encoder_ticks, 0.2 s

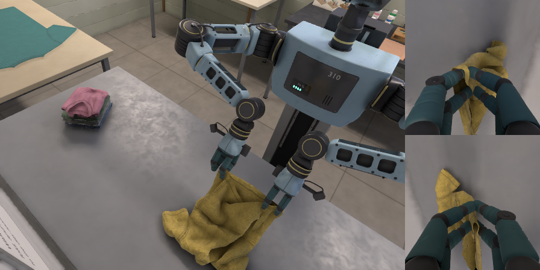R joints 99 37 -107 122 -119 75 90, 472 -91 133, 47 0 -88, -88 0 -47, 0, tips 19 -1 129, 19 6 133, -19 5 133, -19 -7 131. L joints 102 38 -110 123 -118 73 91, 470 98 133, 47 0 -88, 88 0 47, 0, tips 19 -2 128, 19 -11 133, -19 -4 131, -19 7 130. Torso joints 680. Base. Camera 883 108 787, -56 -38 -74, -64 77 9
3179,2474,828,3432,696,2898,3076,0,19,-1,129,19,6,133,-19,5,133,-19,-7,131,3214,2482,793,3443,710,2874,3082,0,19,-2,128,19,-11,133,-19,-4,131,-19,7,130,680,0,0,2048

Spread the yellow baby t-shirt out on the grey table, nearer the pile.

3173,2476,822,3447,682,2900,3093,0,18,34,97,19,-45,69,-19,-46,69,-19,42,74,3207,2484,787,3456,694,2875,3098,0,18,-35,97,19,42,72,-19,43,73,-19,-39,78,680,0,0,2048
